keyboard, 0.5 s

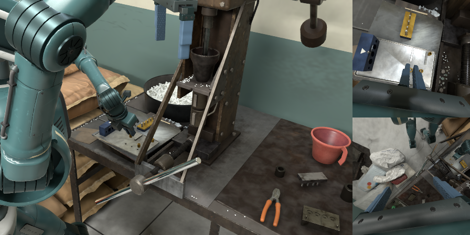R 2 204 663, 0 100 0, -41 0 91, 110. L -134 695 1094, 28 87 42, 83 0 -55, 9. Base. Camera 800, 3 49 87, 100 -6 0

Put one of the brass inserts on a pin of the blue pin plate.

L> d32 r9 w101 q1 x9
